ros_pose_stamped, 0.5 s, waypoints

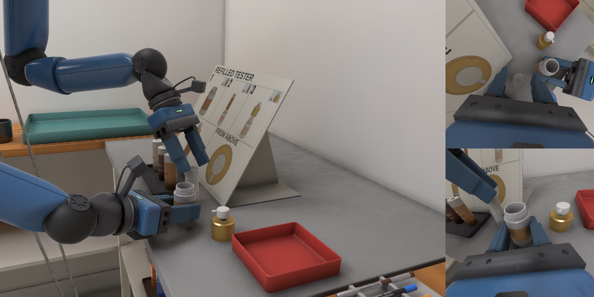R 446 59 34, 55 80 -23, 82 -57 0, 42. L 439 140 96, 48 -22 -85, -42 -91 0, 50. Base. Camera 643 -581 351, -18 94 -29, 98 20 2
right_pose: {position: {x: 0.4456, y: 0.0586, z: 0.0341}, orientation: {x: -0.694, y: -0.363, z: -0.550, w: 0.291}}
right_gripper: {position: 0.0422}
left_pose: {position: {x: 0.4390, y: 0.1396, z: 0.0962}, orientation: {x: 0.939, y: -0.204, z: 0.271, w: 0.059}}
left_gripper: {position: 0.0504}
base: {forward: 0.0000, left: 0.0000, turn_left: 0.000}

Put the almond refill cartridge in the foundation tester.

right_pose: {position: {x: 0.4457, y: 0.0587, z: 0.0338}, orientation: {x: -0.694, y: -0.363, z: -0.550, w: 0.291}}
right_gripper: {position: 0.0325}
left_pose: {position: {x: 0.3852, y: 0.1804, z: 0.1319}, orientation: {x: 0.953, y: -0.141, z: 0.266, w: 0.039}}
